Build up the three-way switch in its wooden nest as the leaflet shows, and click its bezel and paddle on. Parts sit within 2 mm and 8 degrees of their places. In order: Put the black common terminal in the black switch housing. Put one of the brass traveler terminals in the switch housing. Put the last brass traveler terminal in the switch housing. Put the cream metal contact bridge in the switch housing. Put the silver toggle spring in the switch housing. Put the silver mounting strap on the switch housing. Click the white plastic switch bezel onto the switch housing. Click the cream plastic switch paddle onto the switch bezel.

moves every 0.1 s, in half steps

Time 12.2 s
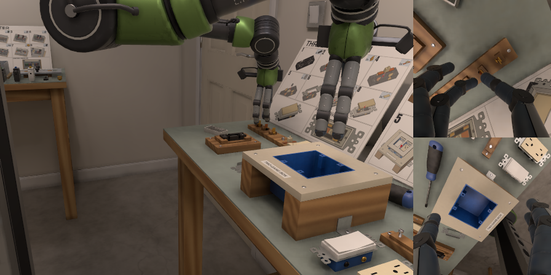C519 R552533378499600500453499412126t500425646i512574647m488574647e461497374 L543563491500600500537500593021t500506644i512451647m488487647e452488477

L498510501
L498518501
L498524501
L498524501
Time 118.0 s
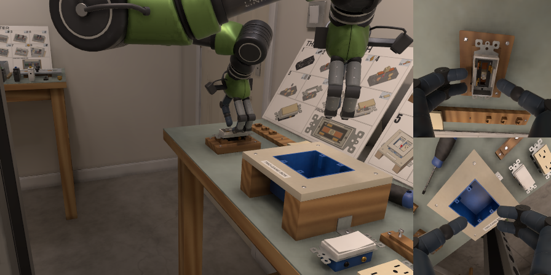C519 R552533382500600500473500404039t500471629i512528630m488528631e464497374 L519565462500600502462498592039t500528630i512473631m488472631e445490468

R507482581502470501500t500504499i500496499m500497499 L498466501501502498500
R511488603502464501500t500500501i500500501m500501500 L495458503499510498500
R510492619503460503500m500501500 L495446503495520495500
R512496634504456501500i500501500 L492428506494528492500
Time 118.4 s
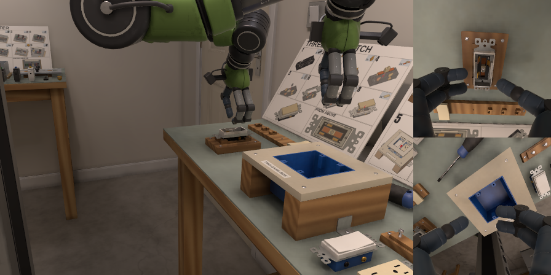C519 R555531398499600500493500400037t500473629i512527631m488527630e469496376 L519558462501600500467500595039t500528630i512473631m488472631e442491468

R513496645504454501500 L493410510493532490500
R513496653504454499500 L489396524495532488500
R514498660506456500500 L485386537495530488500
R516502664507458496500 L476392564496524491500
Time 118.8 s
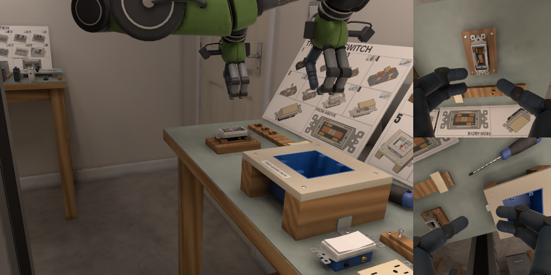C519 R557531421498600502518502402037t500472630i512527630m488527630e478493381 L518542465507600496484505599039t500528630i512473631m488472631e434494471

R517510663507462496500 L464404592500516494500
R514532649505468495500 L448432620502506501500
R509558631503474497500 L434458641504496507500
R503586601501482498500 L425480656503486511500
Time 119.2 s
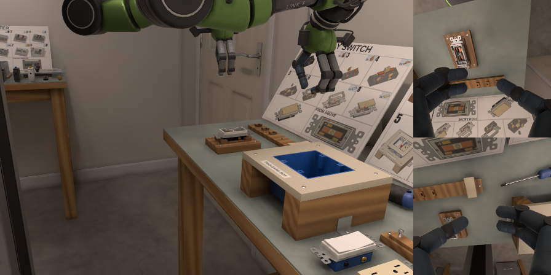C519 R560535442499600504533504406037t500472630i512527630m488527630e487489390 L512532480508600496488505599039t500528630i512473631m488472631e426496476

R501604571498488499500 L424492661503480513500
R499610541496494499500 L425498664503476513500
R499606525494496498500 L428498663503476511500
R499592510 L429500657504476507500
